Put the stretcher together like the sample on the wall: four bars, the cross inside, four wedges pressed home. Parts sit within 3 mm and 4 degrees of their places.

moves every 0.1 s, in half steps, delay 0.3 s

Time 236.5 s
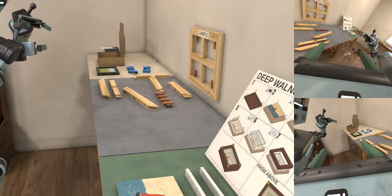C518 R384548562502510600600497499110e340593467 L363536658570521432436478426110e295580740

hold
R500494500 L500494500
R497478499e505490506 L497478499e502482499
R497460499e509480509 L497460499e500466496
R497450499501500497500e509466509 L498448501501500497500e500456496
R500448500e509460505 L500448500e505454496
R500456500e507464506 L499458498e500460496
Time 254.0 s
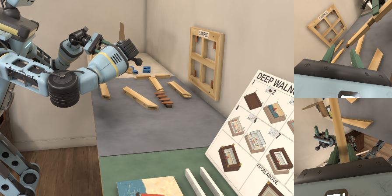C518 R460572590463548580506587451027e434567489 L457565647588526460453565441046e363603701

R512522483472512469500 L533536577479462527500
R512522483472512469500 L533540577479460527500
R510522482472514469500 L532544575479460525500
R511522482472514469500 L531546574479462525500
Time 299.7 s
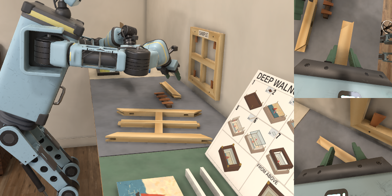C518 R536599638533575557587499451055e491556534 L482589655511582444402500481035e422573733

R486494493496448500500
R485498496496450502500
R488504499498456501500
R489518509497466499500
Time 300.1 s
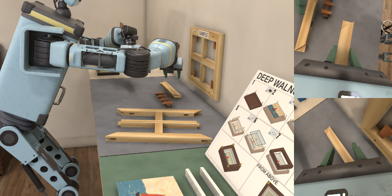C518 R534597636505577563600499493055e491558536 L482589655511582444402500481035e422573733

R489530520497478499500
R492534526
R496532524500498500500
R497522517
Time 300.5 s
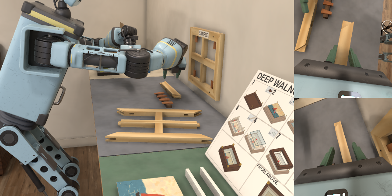C518 R531599638489578561598500518055e491560544 L482589655511582444402500481035e422573733

R497512508
R499504503
hold
hold
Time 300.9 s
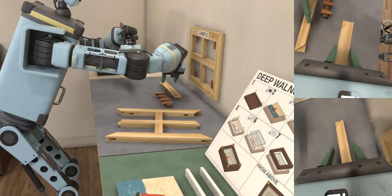C518 R530605642487578561598500521055e490562548 L482589655511582444402500481035e422573733

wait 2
R500506504
R498514510497498499500
R496524515
R496528520
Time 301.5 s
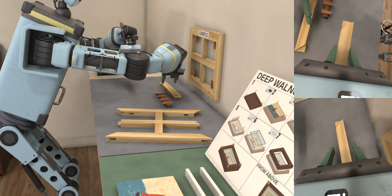C518 R530606642487578561598500520055e490563548 L482589655511582444402500481035e422573733

R497530521
R496528520
R496520515
R500512509
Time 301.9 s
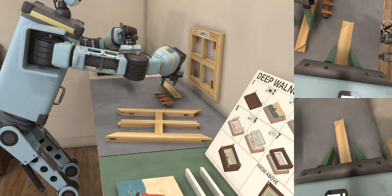C518 R529611646487579560598500522055e489565553 L482589655511582444402500481035e422573733

hold
hold
R498500501500500500484
hold
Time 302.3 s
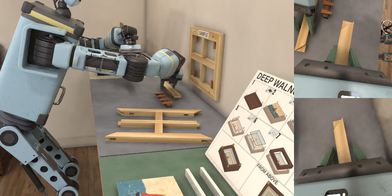C518 R529615649487579560598500521055e488566556 L482589655511582444402500481035e422573733

R500500500
hold
hold
R500500500500500500484
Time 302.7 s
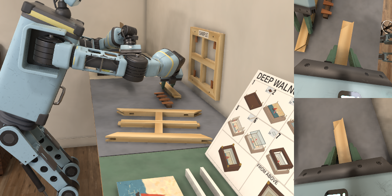C518 R529615649487579560598500521039e488566556 L482589655511582444402500481035e422573733

hold
hold
hold
hold
hold
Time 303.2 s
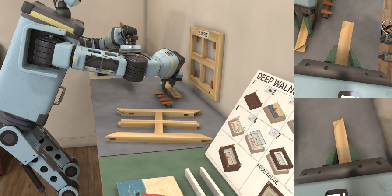C518 R529615649487579560598500521035e488566556 L482589655511582444402500481035e422573733

R500494500
R500488500
R500476500
R500470500
R500466500
R499468498
R499474498
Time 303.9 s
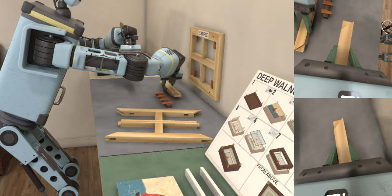C518 R529611649487579560598500521035e489564555 L482589655511582444402500481035e422573733

R500484500
R500492500
hold
R500500500
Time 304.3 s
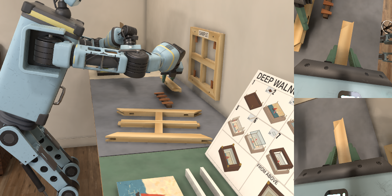C518 R529605649487579560598500522035e489562554 L482589655511582444402500481035e422573733

hold
hold
B500497500
B499492500
B499487500
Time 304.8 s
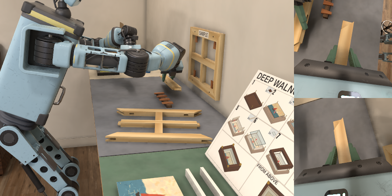C518 R529604649487579560598500521035e489561554 L482589655511582444402500481035e422573733

B498482500
B498477500
B498473501
B498470501
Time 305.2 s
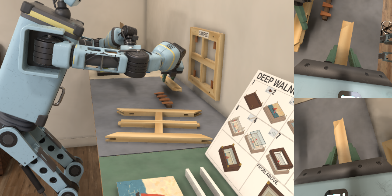C518 R529604644487579560598500521035e490561549 L483589650511582444402500481035e422573728

B497467500
B497465500
B497465501
B497465501
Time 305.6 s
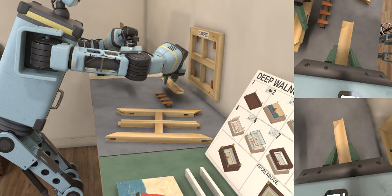C518 R531605631487579560598500522035e492561536 L484589638511582444402500480035e424573715

B497465500
B497466500
B497468500
B498472501
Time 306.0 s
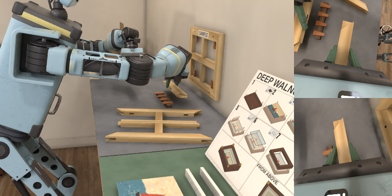C518 R532604615487579560598500522035e493561521 L486589622511582444402500480035e425573699

B498476501
B498480500
B499484500
B499489500
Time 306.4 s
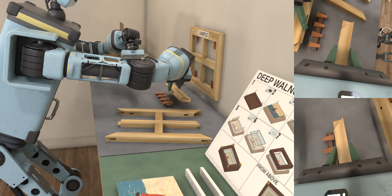C518 R534604603487579560598500522035e495561508 L487589609511582444402500480035e427573687

B500494500
hold
hold
hold
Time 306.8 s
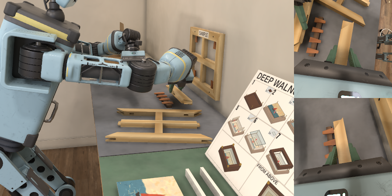C518 R534604597487579560598500522035e496561503 L488589604511582444402500480035e427573681

hold
L498500496
R505498491 L497500488
R509496481500502500500 L492500473500502500500
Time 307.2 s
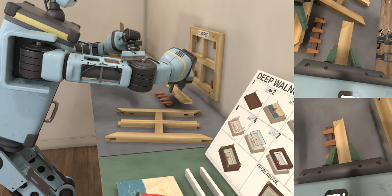C518 R534604598487579560598500522035e496561503 L488589604511582444402500480035e427573682

R517492461500504500500 L483498448500504500500
R525490444500506500500 L475498426500506500500
R530486431500508500500 L472500410500508500500
R532486426500508500500 L468502400500508500500
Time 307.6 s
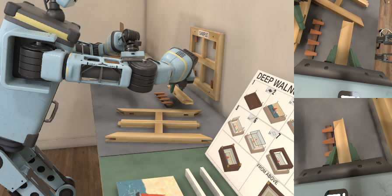C518 R537604593488579560598500520035e496561499 L486589598510582444402500482035e430574679

R536486424500508500500 L466500397499508498500
R536486424501508502500 L465498395499508498500
R533488423501508502500 L465502395500508500500
R533492423500508500500 L468508396500508500500
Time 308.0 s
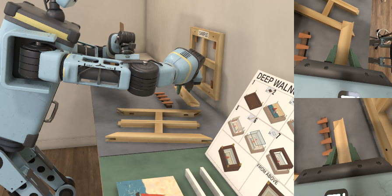C518 R544601578491579561599500514035e497561487 L479590577507582443401500487035e442577669

R536498424500510500500 L467514399500508500500
R536504424500510500500 L468520400498508501500
R535510422500508500500 L468524402497508499500
R535512422500508500500 L468526402499508498500
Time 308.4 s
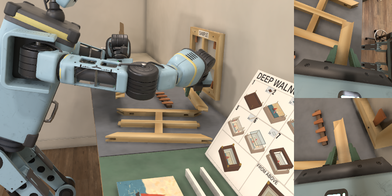C518 R552599559496579562600500506035e497560476 L471592551503582443400500494035e455580652

R536512424500508500500 L468526400500508500500
R536512424500508500500 L468528402500508500500
R532516430500508500500 L471530412499506498500
R526522442500508500500 L475534426499504498500
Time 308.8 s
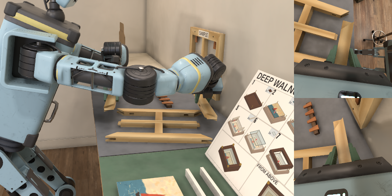C518 R560602542499578562600501501035e495561468 L464598529500582443400500501035e462584633

R519532460 L482538447500504500500
R513536476499504498500 L489540467
R507534490 L496534486
R500528496 L497528499
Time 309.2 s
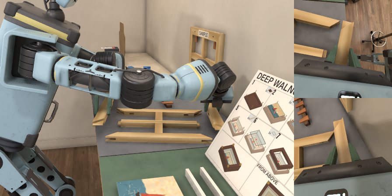C518 R565607531502578562600501496035e494563465 L460605515498582443400501504035e463587618

R500516500 L501518502
R501508502 L500508500
hold
hold
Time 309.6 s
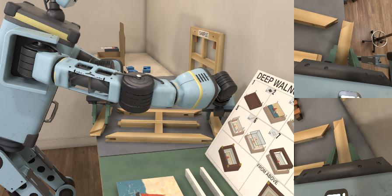C518 R566613529503579562600500495035e493566465 L459611513498582443400501504035e461591617

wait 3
R497500499 L503502501
R495502498499500503500 L506502499
R493506499 L508504498
R492506502 L508504498
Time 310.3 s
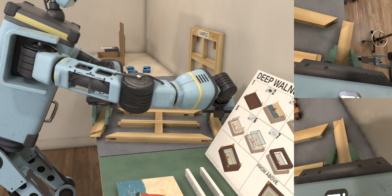C518 R566613530503579562600500495035e493566465 L459612513498582443400501504035e461591617

R489506501498498501500 L508506498
R489504501 L510504498
R489502501 L510502498
R488502499 L512500497
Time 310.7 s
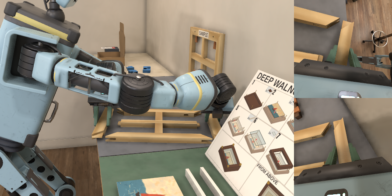C518 R564614529502579561600501495035e493566464 L461613513498582443400501504035e461591617

R487502500 L513500499
R487502501 L511500499
R489502501 L511500499
R489502501 L511500499
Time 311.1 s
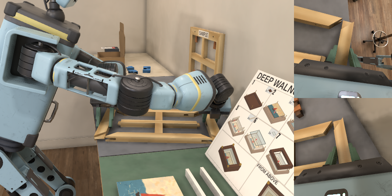C518 R562615529502579561600501496035e492567461 L464613512498582443400501504035e461590617

R489502501 L513500499
R487502501 L513500499
R487502500 L511500499
R487502500 L511500499
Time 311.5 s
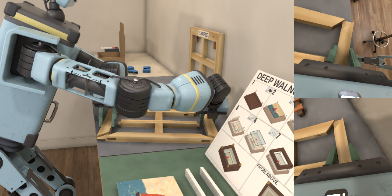C518 R559615530502579561600501496035e491567459 L466613512498582443400501504035e461590617

R489502501 L511500499
R489502501 L512500501
R487502501 L513500500
R489502501 L513500499
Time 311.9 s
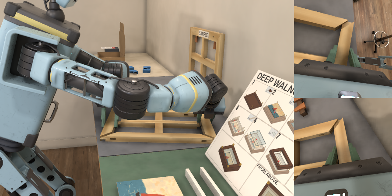C518 R557615530502579561600501496035e490568457 L468613512498582443400501504035e462589617

R489502501 L511500499
R489502501e498494490 L512500501
R491502500 L509500500
R494502501 L506500499
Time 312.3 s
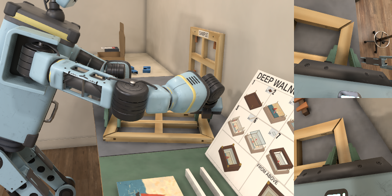C518 R554615530502579561600501496035e489568454 L471613512498582443400501504035e462589617

hold
L504500500
hold
hold
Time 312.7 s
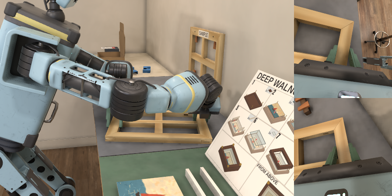C518 R553615530502579561600501496035e488567453 L472613512498582443400500504035e462589617

hold
L503500501
R498500501499500503510 L503500501499500498510
L501500502
R500500500500500500513 L498498501500502500504
R502498499500500500500
R503494497 L498494501
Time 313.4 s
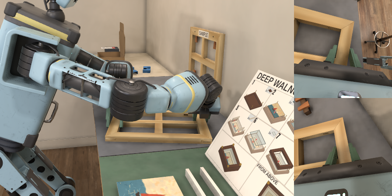C518 R553615530501579561600501496042e488567453 L473613512499582442400501504045e462589617

R501486493 L499490507
R500476487 L501480513
R499464483 L501466517
R498452486498504501500 L502454523502498499500
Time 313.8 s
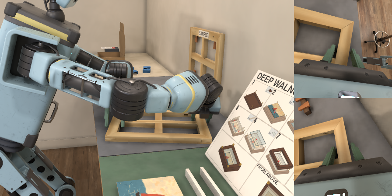C518 R553613529501579561600502496048e488566453 L472612513498582442400501505048e462588617

R494448496495510502500 L509448533500494500500
R490452516491518504497 L515452546500488500500
R484462538487530506500 L525458559500482500500
R480472553481538507496 L532466569501478502500
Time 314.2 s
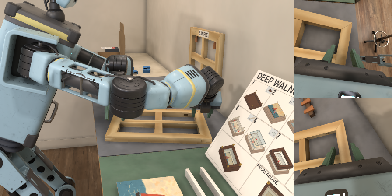C518 R553605526503580560600502493048e488562450 L473604517499582443400501504048e464584621

R478478563479542507500 L536474578501474502500
R478482567480546509497 L538480584500472500500
R475484566478548510500 L538480584500470500500
R474486567479546512500 L538480584500470500500
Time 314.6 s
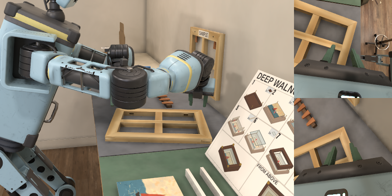C518 R549597535512587548595504470041e491555454 L478595530507582443401501489048e463581633

R472490568482546513500 L538480584500472500500
R472496568482546515500 L538484584501472502500
R472500568484546518500e515474599 L538488584501470502500
R470504569486548522497 L541492585500470500500
